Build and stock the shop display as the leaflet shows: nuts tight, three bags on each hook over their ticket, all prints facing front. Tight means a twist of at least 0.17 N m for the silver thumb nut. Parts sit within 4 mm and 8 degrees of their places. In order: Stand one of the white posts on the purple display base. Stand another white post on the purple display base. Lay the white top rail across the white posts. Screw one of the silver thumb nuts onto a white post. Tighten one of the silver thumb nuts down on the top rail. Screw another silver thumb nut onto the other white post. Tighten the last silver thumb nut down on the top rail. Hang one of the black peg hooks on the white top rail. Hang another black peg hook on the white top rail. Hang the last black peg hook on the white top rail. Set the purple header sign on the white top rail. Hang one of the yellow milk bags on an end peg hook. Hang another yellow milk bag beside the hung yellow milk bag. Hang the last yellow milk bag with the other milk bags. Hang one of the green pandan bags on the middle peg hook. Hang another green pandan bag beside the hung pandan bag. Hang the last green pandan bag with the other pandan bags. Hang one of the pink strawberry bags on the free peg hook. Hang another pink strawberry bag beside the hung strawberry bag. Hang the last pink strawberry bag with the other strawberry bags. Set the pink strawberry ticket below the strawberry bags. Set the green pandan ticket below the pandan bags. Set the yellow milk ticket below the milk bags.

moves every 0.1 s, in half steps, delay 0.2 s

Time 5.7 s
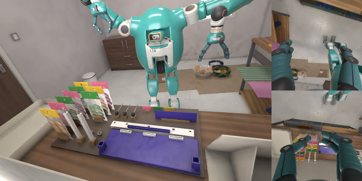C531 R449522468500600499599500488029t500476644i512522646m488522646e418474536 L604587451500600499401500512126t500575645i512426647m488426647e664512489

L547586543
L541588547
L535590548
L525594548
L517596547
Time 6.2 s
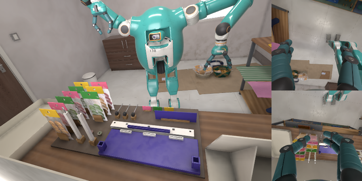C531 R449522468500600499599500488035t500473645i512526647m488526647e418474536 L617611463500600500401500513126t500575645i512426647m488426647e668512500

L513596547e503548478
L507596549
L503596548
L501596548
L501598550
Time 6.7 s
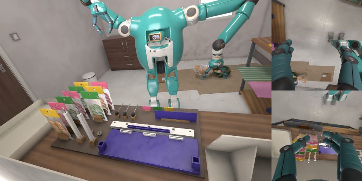C531 R449522468500600499599500488035t500473645i512526647m488526647e418475535 L621640477500600500401500513126t500575645i512426647m488426647e669527496

L499598548
L499596548
L501592546e488578505
L501582542
L500566534
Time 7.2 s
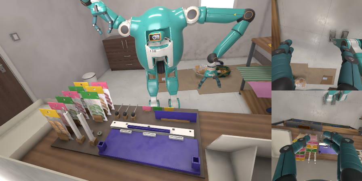C531 R449522468500600499599500488035t500473645i512526647m488526647e418474535 L621666490500600500401500513126t500575645i512426647m488426647e668549496

L500548524
L499530514
hold
hold
L500500500
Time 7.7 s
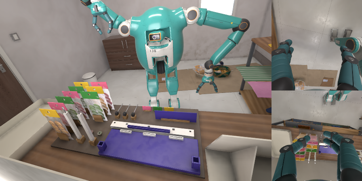C531 R449522468500600499599500488035t500473645i512526647m488526647e418474536 L621678496500600499401500513126t500575645i512426647m488426647e665559498

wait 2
R496498498500504500500
R490498497498508500500
R480496497496514498500
R468494494494522496500
R456494491492530495500e483516515
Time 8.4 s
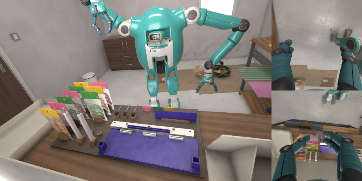C531 R448522468500600498599500484035t500473645i512526647m488526647e417475536 L621678496500600499401500513126t500575645i512426647m488426647e665560498

R447496490492536493500e481518519
R441496490493542491500e477524520
R433500490491548489500e473532518
R427508489491552487500e471538518 L500500500
R423514489493556486500
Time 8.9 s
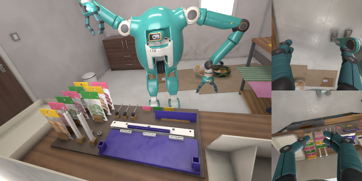C531 R435520465505599490588491453035t500473645i512526647m488526647e411482541 L621678496500600499401500513126t500575645i512426647m488426647e665560498

R423520487497558484500
R423530485499560482500
R427542481501562482500e468552496
R433550478505560480500e471554488
R440558474507558480500e475552478
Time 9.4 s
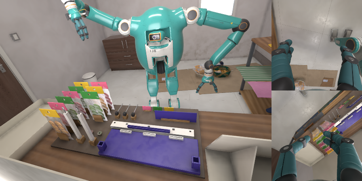C531 R414526460513597481548477416035t500473645i512526647m488526647e402495542 L621678496500600499401500513126t500575645i512426647m488426647e665559498

R450564469511556483500e476554468
R460564463513554487500e481550461
R473570458517552489500e485546451
R481562457517550491500e491534449
R489564455518546493500e496532446
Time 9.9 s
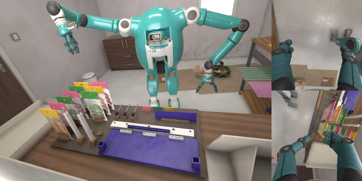C531 R400542452520596481495482402035t500473645i512526647m488526647e396509532 L621678496500600500401500513126t500575645i512426647m488426647e665559498

R495556456518542499500e502520446
R499550456518538503500e506514444
R503542456516536507500e508512442
R505538460515532509500e512506447
R504524464511530511500e513498453
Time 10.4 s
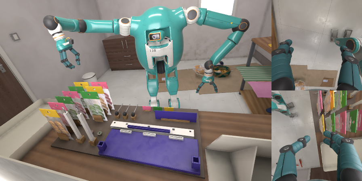C531 R398556441517598489458498409035t500473645i512526647m488526647e396514520 L621678495500600499401500513126t500575645i512426647m488426647e665559498

R502514468509526513500e515494461
R504518470509522511500e515496459
R504508474505518510500e512494467
R501504480503516510500e510496477
R501502486503512508500e509496481
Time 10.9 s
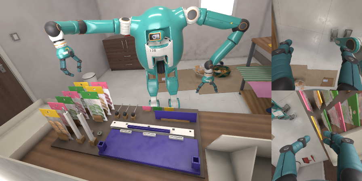C531 R399563431507600498436503423035t500473645i512526647m488526647e400514506 L621678496500600500401500513126t500575645i512426647m488426647e665559498

R499500490502508506500e507496486
R500500494e502496494
hold
hold
R500496500500500500500
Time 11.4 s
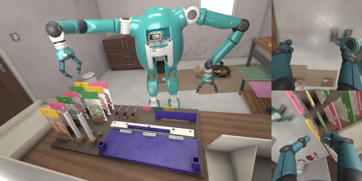C531 R399564428500600500428500430035t500473645i512526647m488526647e402513502 L621678496500600500401500513126t500575645i512426647m488426647e665560498

hold
B501501500
B508503502
B519508505
B531514508
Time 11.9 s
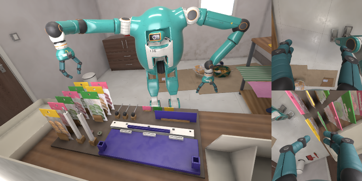C531 R399564428500600500428500430035t500473645i512526647m488526647e402513502 L621678496500600499401500513126t500575645i512426647m488426647e666559498

B541519511
B549522513
B554525514
B557526515
B557527516
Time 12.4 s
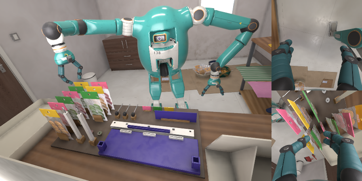C531 R409564405500600500431500428035t500473645i512526647m488526647e409513479 L628678480500600499400500509126t500575645i512426647m488426647e672560484

B555526515
B551523514
B544520512
B535516509
B525511506
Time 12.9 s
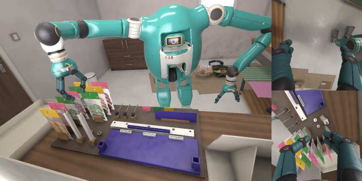C531 R429564363500600500435500424035t500473645i512526647m488526647e425513435 L643678452500600500400500503126t500575645i512426647m488426647e688559457

B513506504
hold
hold
hold
hold
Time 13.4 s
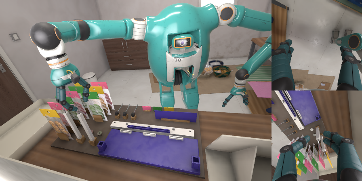C531 R435564352500600500437500423035t500473645i512526647m488526647e429513426 L647678444500600500400500502126t500575645i512426647m488426647e691559452

hold
hold
hold
R496512504
R492526503
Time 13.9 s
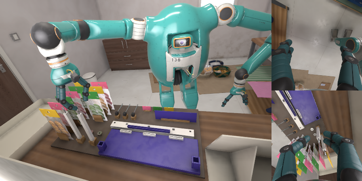C531 R434564352500600500437500423035t500473645i512526647m488526647e429513426 L647678444500600499400500502126t500575645i512426647m488426647e691559452

R487542507
R483552509
R483552511
R485544509
R490532505
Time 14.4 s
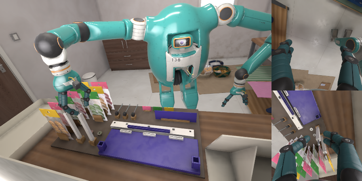C531 R431573354500600500437500423035t500473645i512526647m488526647e427516428 L647678444500600499400500502126t500575645i512426647m488426647e691559452

R492522503500498502500
R496510502
hold
hold
R494508506
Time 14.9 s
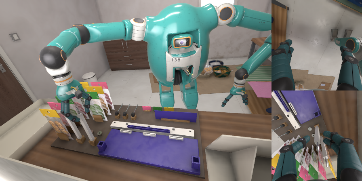C531 R429580355499600500437500422035t500473645i512526647m488526647e426518429 L647678444500600499400500502126t500575645i512426647m488426647e691559452

R489516511
R485520515500502498500
R483520515
R485518513
R489514509
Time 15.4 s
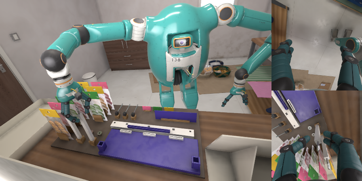C531 R426584358500600500437500423035t500473645i512526647m488526647e425519432 L647678444500600499400500502126t500575645i512426647m488426647e691559452

R494508506
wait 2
Rt500504500i500496500m500496500
Ri500495500m500495500
Rt500504500i500495500m500495500
Rt500504500i500495500m500495500
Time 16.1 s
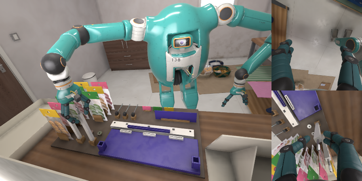C531 R425586359500600500437500423032t500475645i512524647m488524647e424519433 L647678444500600499400500502126t500575645i512426647m488426647e691559452

Rt500504500i500495500m500495500
Rt500504500i500495500m500495500
Rt500504500i500495500m500495500
Rt500504500i500495500m500495500
Rt500504500i500495500m500495500
